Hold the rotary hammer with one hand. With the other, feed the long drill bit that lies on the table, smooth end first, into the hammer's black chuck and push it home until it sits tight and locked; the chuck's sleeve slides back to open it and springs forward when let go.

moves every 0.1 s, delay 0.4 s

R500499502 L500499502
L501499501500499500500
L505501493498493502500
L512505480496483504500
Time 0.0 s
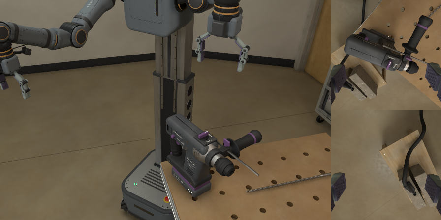C535 R367643477500600500586500449106e406613544 L537598442500600500586500449106e587542507

L524512464494470507500
L539522448494455510500
L556536438494441512500
L574553435496429513500
L591574441499419512500
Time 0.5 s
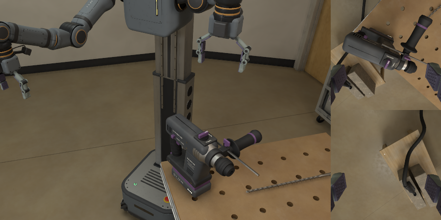C535 R367643478500600500586500449106e406613544 L538599440499600499589501454106e587543507

L603595456502413511500
L610614477506410508500
L608626502510412505500
L600631525513418501500
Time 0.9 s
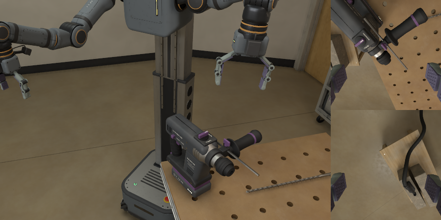C535 R367643477500600500586500449106e406613544 L552607422490599491599511504106e591556503

L586625542514427498500
L568610551513439496500
L549587550511453495500
L531558539508469495500
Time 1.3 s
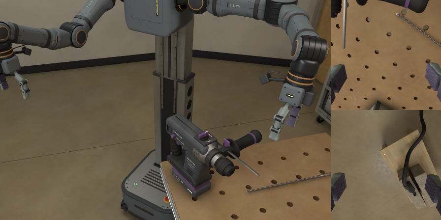C535 R367643477500600500586500449106e406614544 L583638410489598486556518581106e593579500

L516531525505483496500
L507513513
hold
hold
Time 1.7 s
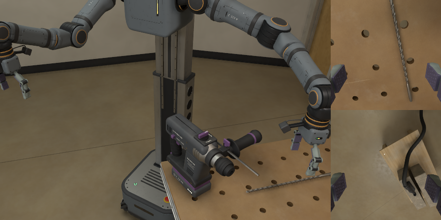C535 R367643477500600500586500449106e406613544 L607673422496600496491504599106e592598503

hold
hold
hold
hold
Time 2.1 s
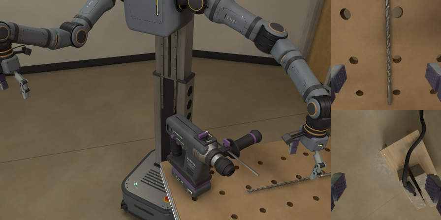C535 R367643477500600500586500449106e406613544 L611682428500600500476500597106e591602504

L499500503500500500460
L499504503500500500460
L498509504500500500460
L499515504499500500460
L498518505499500500460
L498519505499500500460
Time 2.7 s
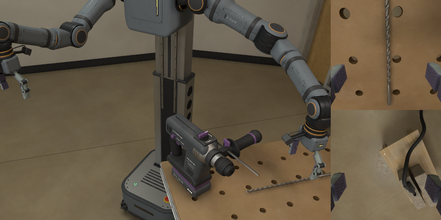C535 R367643477500600500586500449106e406613544 L611682428500600500476500597106e591602504

L498516504500500500469
L499512504
L499507503
hold
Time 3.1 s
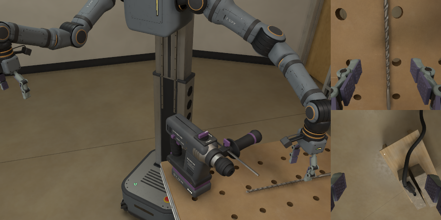C535 R367643477500600500586500449106e406613544 L611686428500600500476500597063e589605503

hold
hold
hold
hold
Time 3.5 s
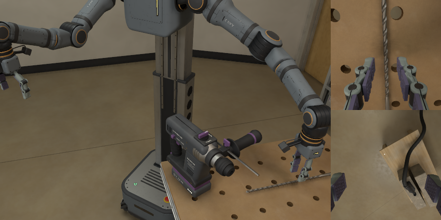C535 R367643477500600500586500449106e406613544 L611691429500600500476500597032e587609503

hold
L499497503
L499496504
hold
L499496504
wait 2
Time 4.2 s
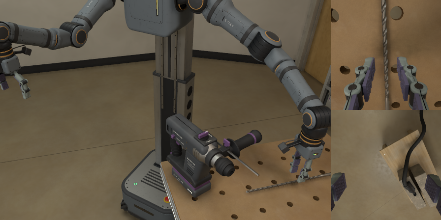C535 R367643477500600500586500449106e406613544 L611691429500600500476500597032e587609503

hold
hold
L500501501499500500496
L500505500
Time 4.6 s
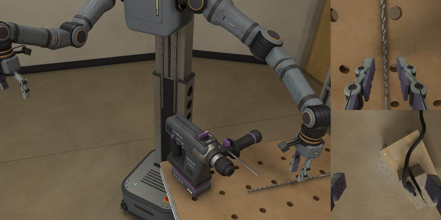C535 R367643477500600500586500449106e406613544 L611691429500600500476500597032e588608504

L501511500
L501515500499499499500
L500516501
L499515501
L499511502
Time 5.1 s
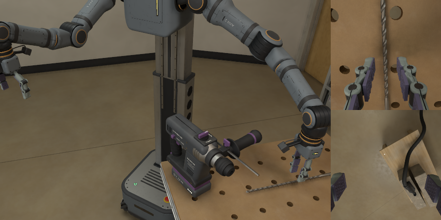C535 R367643477500600500586500449106e406613544 L611692429500600500476500597030e588608503

L499508502
L499504502500500500500
hold
hold
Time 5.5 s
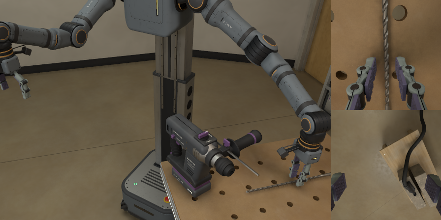C535 R367643477500600500586500449106e406613544 L611697429500600499475501597028e584612501

hold
hold
L499500502500500500472
L499499502
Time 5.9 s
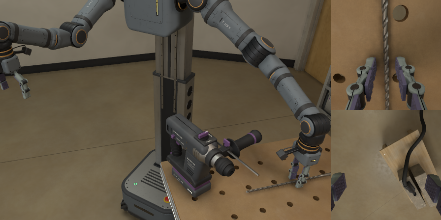C535 R367643478500600500586500449106e406613544 L611698429500600499475501597028e582613500

hold
hold
hold
hold
hold
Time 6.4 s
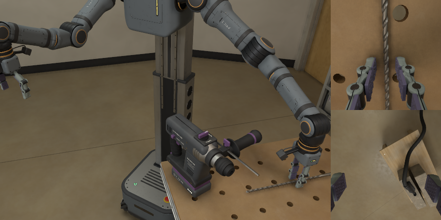C535 R367643478500600500586500449106e406613544 L611699429500600500475500597027e581613500

hold
hold
hold
R500497502 L500495502
